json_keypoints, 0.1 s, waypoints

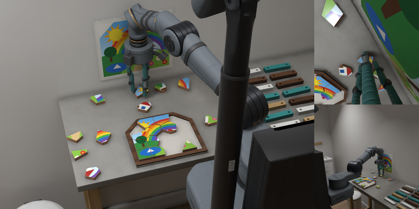R 694 180 806, 0 0 -100, 99 17 0, 46. Base. Camera -728 488 1947, 74 -19 -64, -27 -96 -2
{"arm": {"points": [693.9, 180.4, 926.0, 661.2, 174.4, 806.1, 726.5, 185.9, 806.0]}, "base": [0.0, 0.0, 0.000]}

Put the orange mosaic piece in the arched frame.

{"arm": {"points": [693.9, 180.1, 924.9, 681.0, 177.7, 804.9, 706.9, 182.2, 804.9]}, "base": [0.5, -0.1, 0.000]}
